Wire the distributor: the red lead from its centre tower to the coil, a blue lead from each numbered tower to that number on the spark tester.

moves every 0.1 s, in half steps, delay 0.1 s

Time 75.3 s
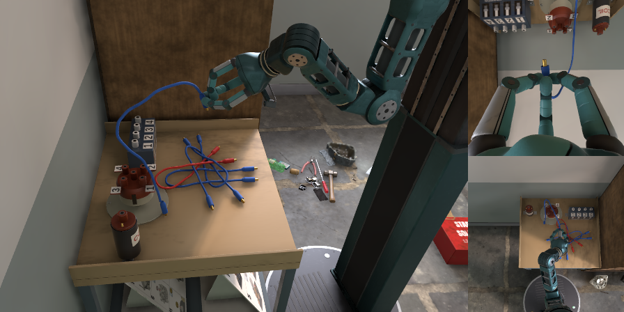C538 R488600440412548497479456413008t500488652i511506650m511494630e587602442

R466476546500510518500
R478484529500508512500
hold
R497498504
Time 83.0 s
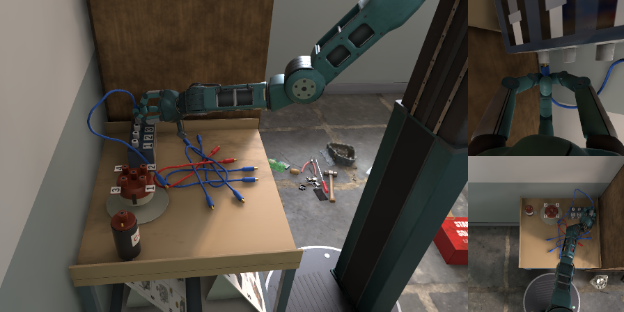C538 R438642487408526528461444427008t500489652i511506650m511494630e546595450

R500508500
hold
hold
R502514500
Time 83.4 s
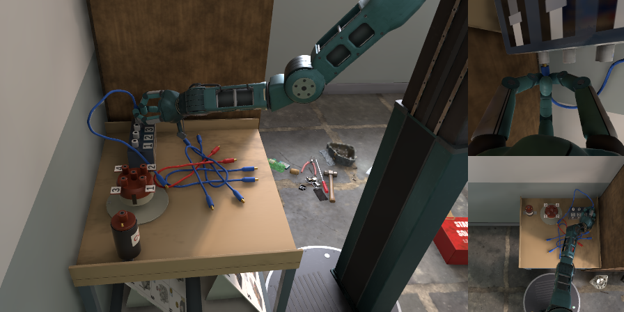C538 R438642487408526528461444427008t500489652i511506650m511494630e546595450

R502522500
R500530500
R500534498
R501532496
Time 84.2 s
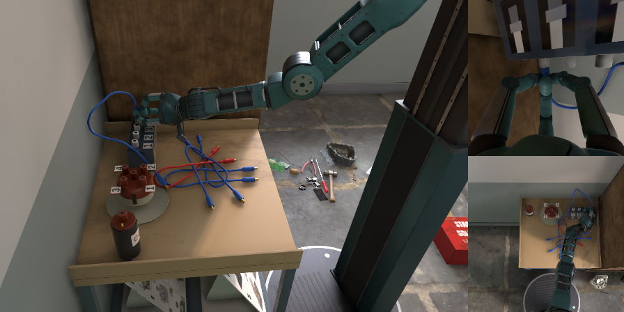C538 R438644487407524529462443427008t500489651i511506650m511494630e543593450

Rt500509494
R502528502t500516489
R500520502t500519487
R502510502t500523484
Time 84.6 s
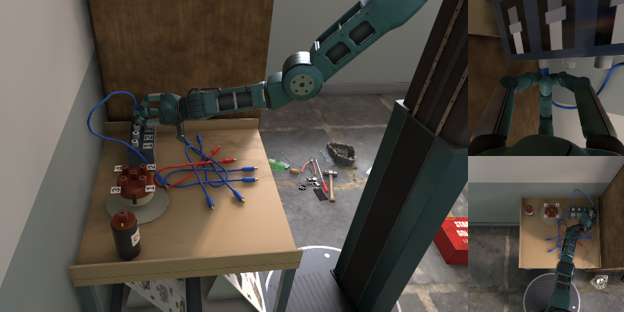C538 R438644487407524528463443426008t500486651i509505649m511494630e543593451

R502500502
R502500502
R502500502
hold
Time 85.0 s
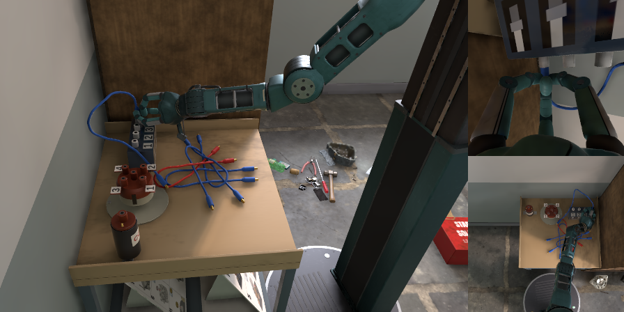C538 R438644487408527528461444427008t500487650i510506649m511494630e546595450

R502500502
Rt500495501i490494492
Rt500481501i514508499
Rt500478498i513507498
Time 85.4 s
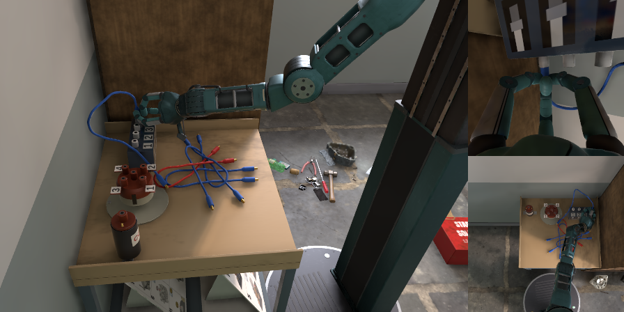C538 R438644487408527528461444427009t500486651i510506649m511494630e545595450

Rt500480497i513507497
Rt500502499i509505503
R500500498t500513500i502501505
Rt500515501i499499506
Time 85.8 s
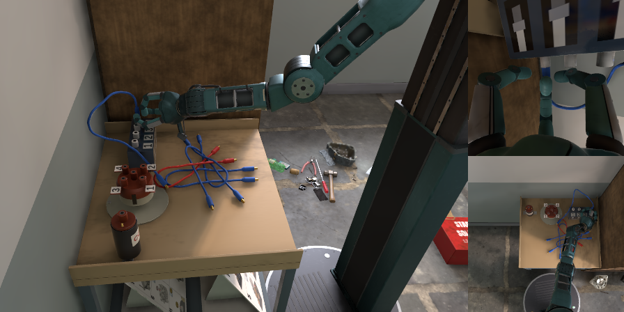C538 R438644488408527528461444427033t500465649i522513646m511494630e546595450

Rt500509500
Rt500505500i497498501
Rt500502499
Rt500501500
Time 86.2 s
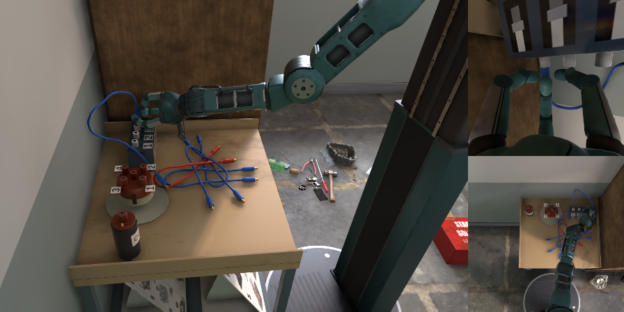C538 R438644487408527528461444427022t500480650i521512652m511494630e546595450

Rt500498501
Rt500496503
Rt500496503
R504498499
R508494497
R517490492
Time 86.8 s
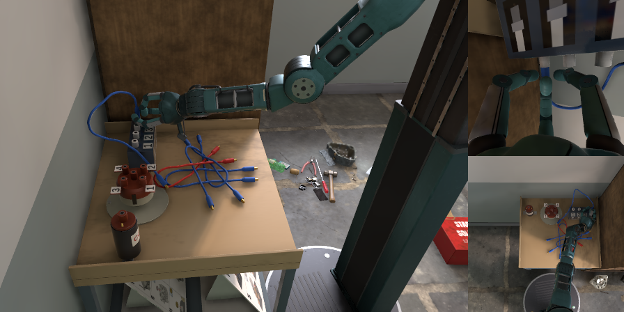C538 R439644487408527528461444427023t500477652i520512652m511494630e546595450

R526486487498500498500
R535484479495502491500
R539480469490502485500
R536482455483502476500
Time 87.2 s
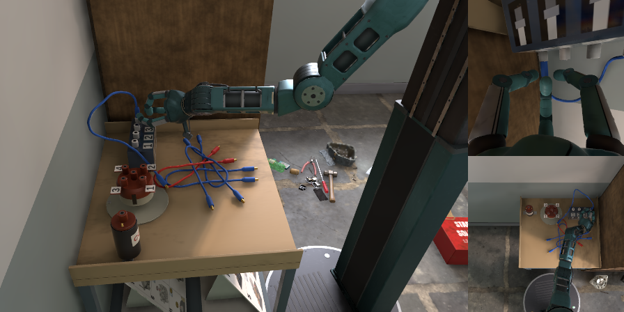C538 R443641485409530528459444428023t500477653i520512652m511494630e553599449

R536488446476500468500
R531494438471496464500
R529502437465494461500
R527510437463490461500
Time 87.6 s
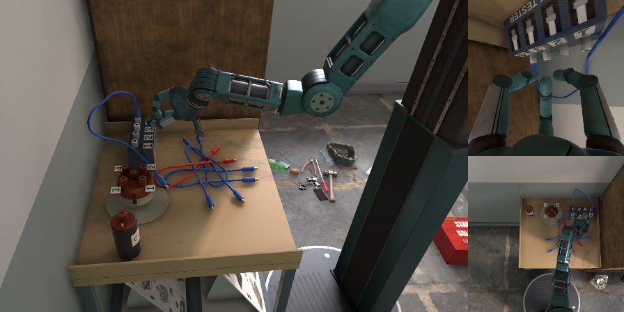C538 R451639474417552522448443437023t500477653i520512652m511494630e556601446

R526520439461484460500
R526530443461480462500
R526536445460478466500
R525540449462476471500
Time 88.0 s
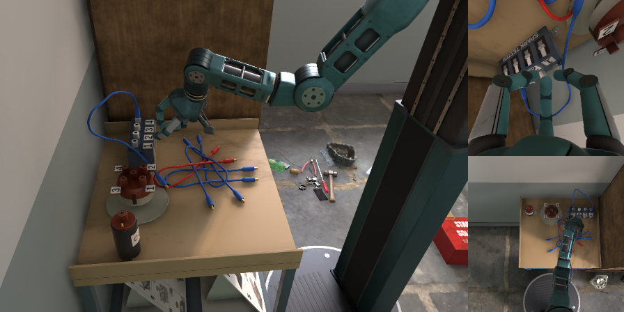C538 R457644461434575498438443446023t500477653i520512652m511494630e550598447

R523544451461476475500
R518540458466478479500
R517534466472480484500
R511524477481486489500
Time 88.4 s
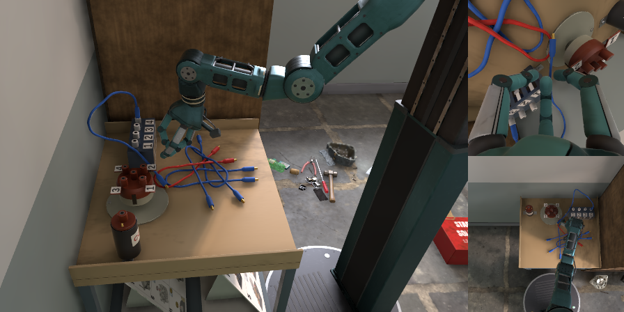C538 R463652450451581468436441451023t500477653i520512652m511494630e545594451

R506514487487492494500
R503506494
R502502498
hold
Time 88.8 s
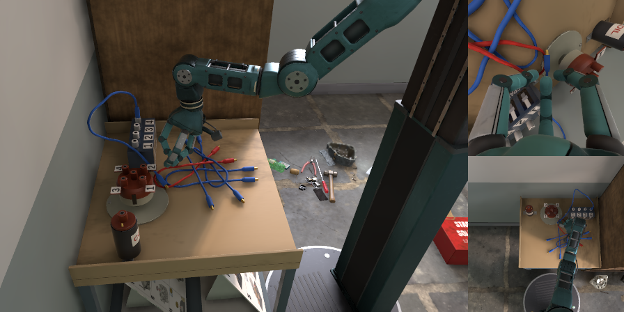C538 R464656446458579456436439453023t500477653i520512652m511494630e542592453

hold
R495506493502500502500
R490514485503502505500
R485522476505502507500
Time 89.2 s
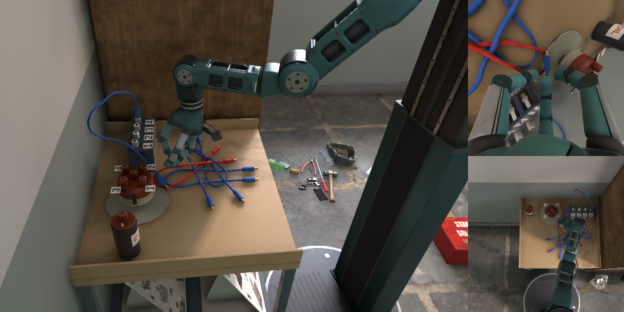C538 R464656446457579456436439453023t500477653i520512652m511494630e542592452

R484528472505502507500
R487530478505502505500
R492528487
R497520495
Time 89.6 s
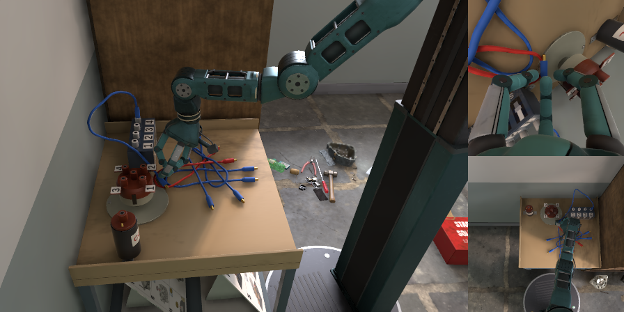C538 R461662441453579460438438451023t500477653i520512652m511494630e541592449

R498514498
hold
hold
hold
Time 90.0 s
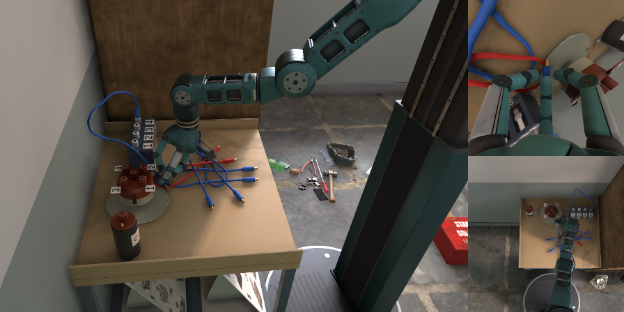C538 R461665440453579460438438451023t500477653i520512652m511494630e540591449

hold
R498500500
R496502499
R496502499
hold
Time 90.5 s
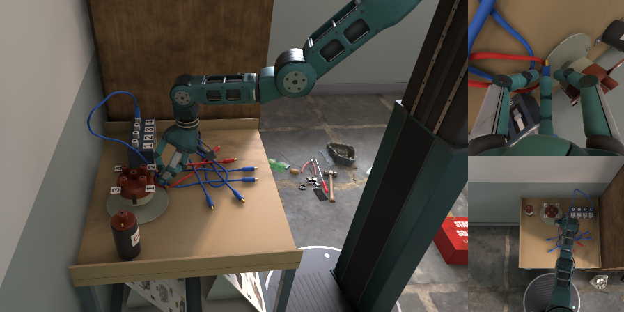C538 R460665440453579460438438451023t500477653i520512652m511494630e539590449

R498502500
hold
hold
hold
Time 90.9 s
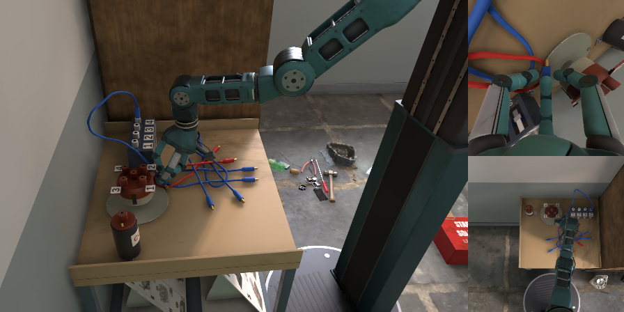C538 R460665440453579460438438451023t500477653i520512652m511494630e539590449

Rt500510500i491495500
Rt500511500i476486487
Ri475486486
Rt500506500i475486482
Rt500512496i476486479
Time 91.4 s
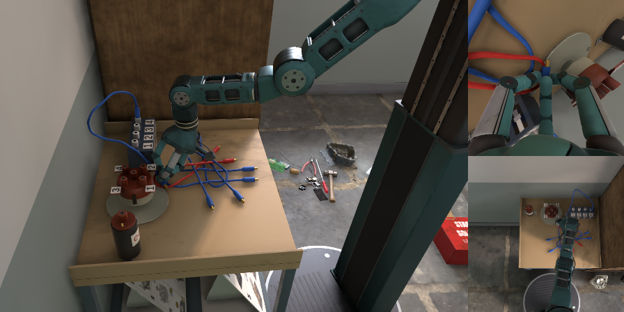C538 R460665440453579460438438451010t500482655i508505648m511494630e539590449

Rt500520492i477487479
Rt500530485i478487477
Rt500536479i479488477
R500500500t500539476i479488476
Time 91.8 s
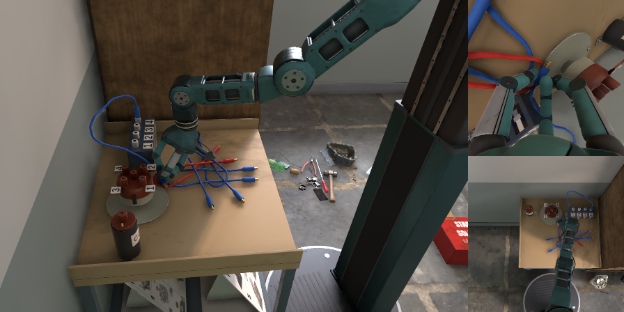C538 R460665440453579460438438451008t500477657i500500642m513493628e539590449

Rt500542475
hold
hold
hold
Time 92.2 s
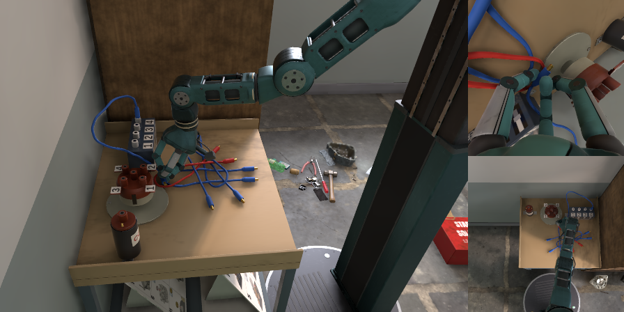C538 R460665440453579460438438451009t500478657i499499640m514492625e539590449

hold
Rt500489498i510506510
Rt500477497i522513510
Ri523513511
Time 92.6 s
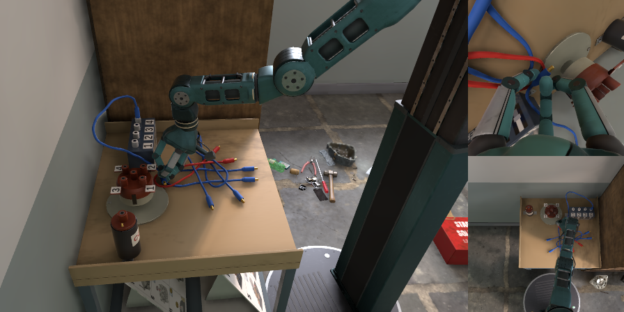C538 R460665440453579460438438451010t500477657i499499640m514492625e539590449

Ri521512506
hold
Ri503502502
Ri497499501
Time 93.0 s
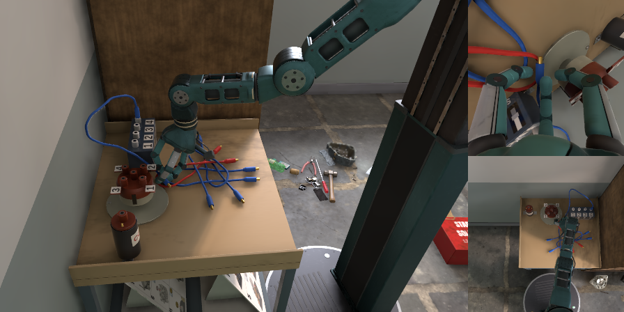C538 R459664440453578460439438451034t500466653i524514651m512493630e538589449

R506506503
Ri497498500
Ri498499500
R506506501
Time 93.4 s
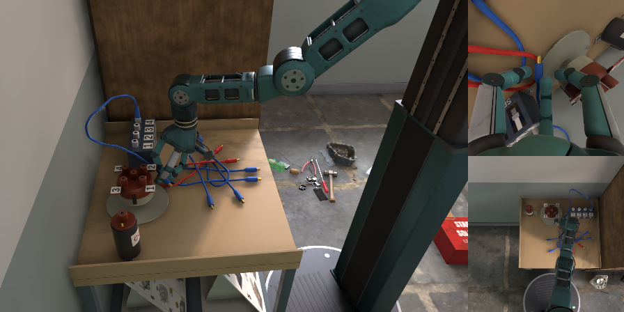C538 R459664440453579460438438451033t500464653i522512652m512493630e539589449

hold
hold
Rt500513499m490506513
Rm476514519
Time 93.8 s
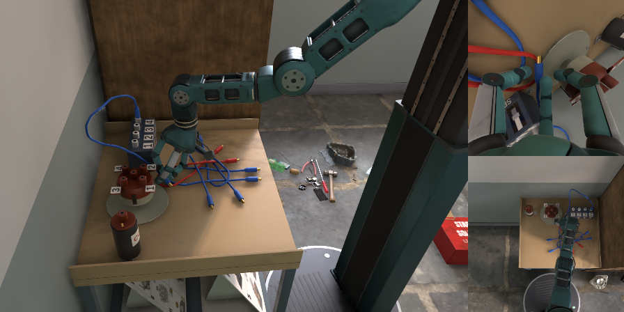C538 R459664440453579460438438451032t500464653i521512652m511493630e539590449

Rm475515518
Rt500505499m474515513
Rt500506499m470517511
Rt500506499m470517507
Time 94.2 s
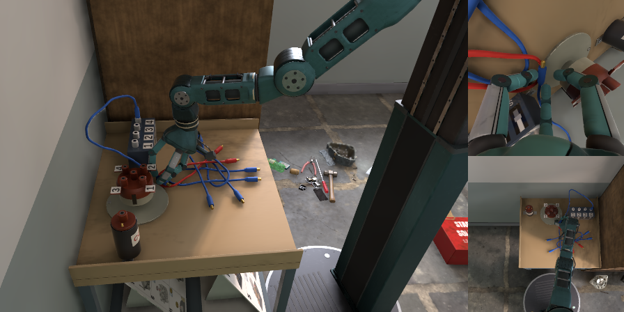C538 R460665440453579460438438451028t500476652i521512652m483510651e539590449

Rt500503499m493504501
Rt500499500m508495497
Rt500496500m514492496
Rt500495501m510494497
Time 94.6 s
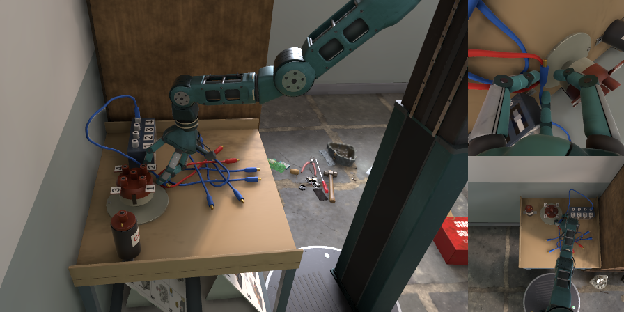C538 R460665440453579460438438451035t500479652i521512652m472516654e539590449

Rt500497501
Rt500500501
Rt500501500
Rm519489496
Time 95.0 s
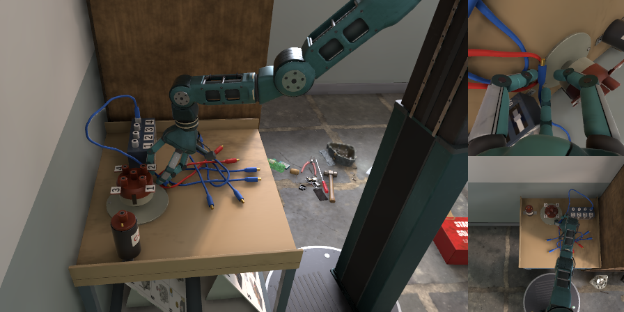C538 R460665440453579460438438451032t500476653i521512652m479512652e539590449

Rm526485484
Rm526485483
Rm519489483
Rm511494489
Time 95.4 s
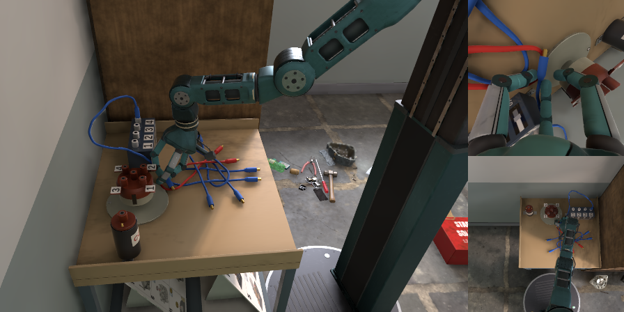C538 R460665440453579460438438451018t500476653i521512652m504498639e539590449

Rm509495490
R500500500m508495488
Rm508496488
Rm505497492
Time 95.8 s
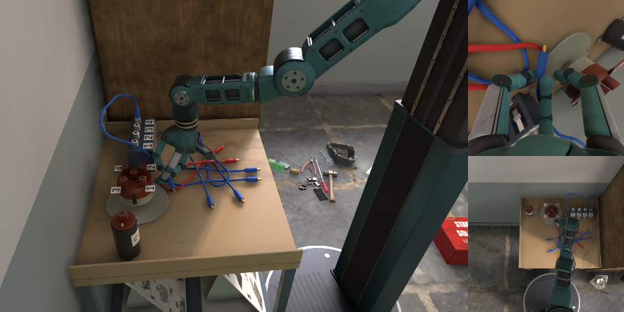C538 R460665440453579460438438451026t500476653i521512652m514492626e539590449

Rm498501503
Rm495503508
Rm495503508
hold
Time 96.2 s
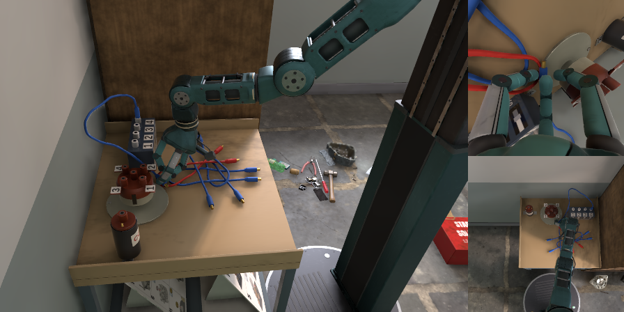C538 R460665440453579460438438451026t500476652i521512652m514492627e539590449

hold
R500496500
R502490500t500501500
R507480505t500499500
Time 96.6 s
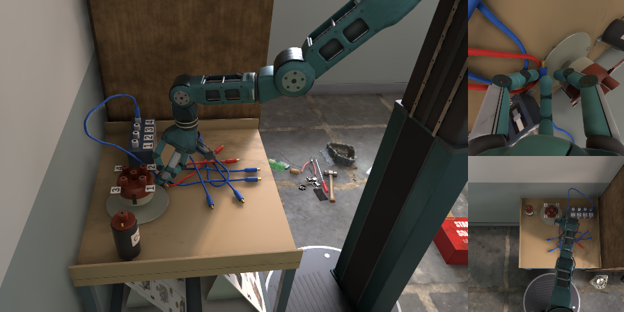C538 R460665440453579460438438451024t500477653i521512652m512493629e539590449

R515470508498500498500t500499500
R521464511499498496500t500499500
R523464511499498496500t500501500
R519472511499498496500t500501500
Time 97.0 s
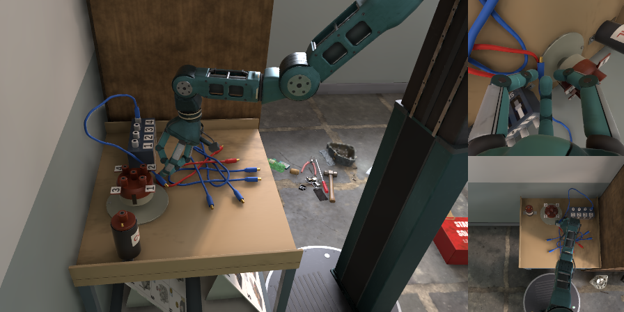C538 R463658442455579459437439451025t500476653i521512652m512493629e542592449

R515482508
R509490505
hold
hold
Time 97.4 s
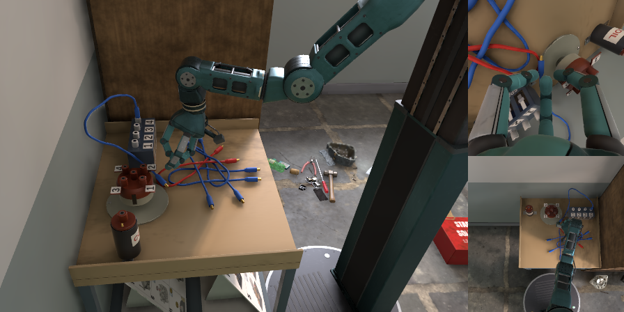C538 R466655443456580459437440451024t500477652i521512652m512493629e545594450

R500500498500500498500
hold
R500500500
hold
R500500500502502502500
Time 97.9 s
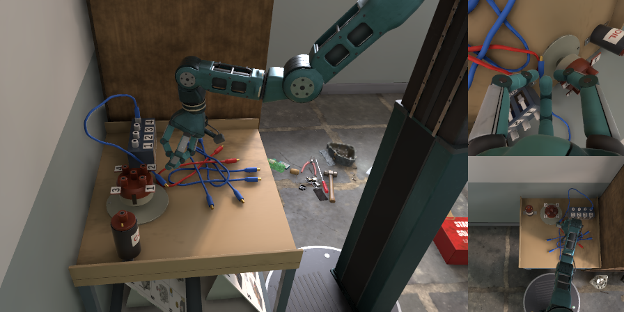C538 R466655443457580459436440451024t500477653i521512652m512493629e545594450

R500500498503504506500
R503502496505508511500
R505502497506514515500
R507502495509518521500
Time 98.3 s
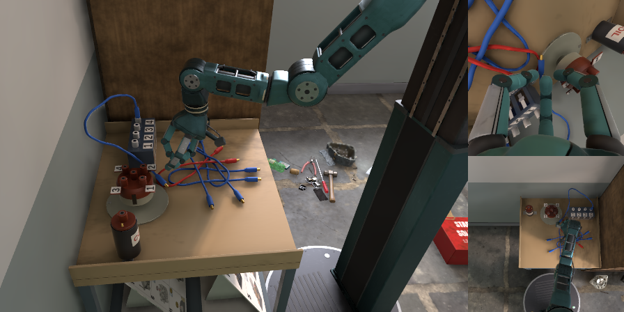C538 R466655443451579463437438452024t500477653i521512652m512493629e548596449

R507502493510522528500
R507502493510524532500
R507502493508526531500
R507504495506522527500
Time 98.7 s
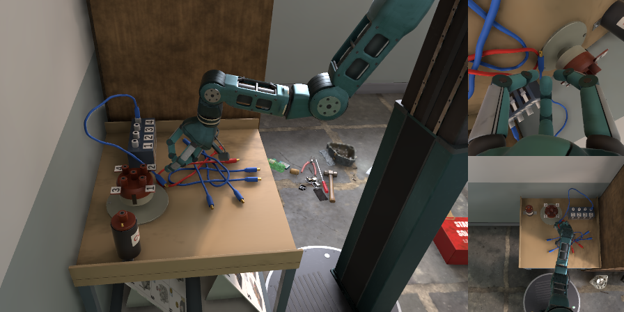C538 R467655442432570477443430457024t500477653i521512652m512493629e560603446

R505504495503516523500
R503502496502510516500
R500502498500506512500
R500500500501504506500
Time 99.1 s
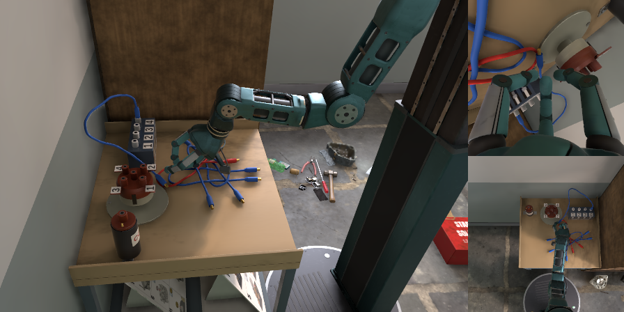C538 R467656441421559487449423461024t500477653i521512652m512493629e569606444

R500500500
hold
hold
R500500502499498496500
